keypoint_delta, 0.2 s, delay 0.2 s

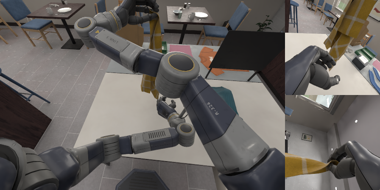R 43 160 491, 100 8 -2, 6 -42 91, 0, tips 16 46 121, 22 57 125, 4 54 124, -13 51 121, -28 53 109. L 142 532 378, 38 47 80, 90 0 -43, 28, tips 15 -25 124, 21 -68 125, 4 -68 125, -12 -69 121, -28 -71 110. Base. Head 5 52. Camera 1584, 0 79 61, 100 0 0

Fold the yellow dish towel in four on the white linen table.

R499500500t502512494i499489496m500496498r500500500l500501500 L500500500t500500500i500500500m500499499r500500500l500500500 B500500500
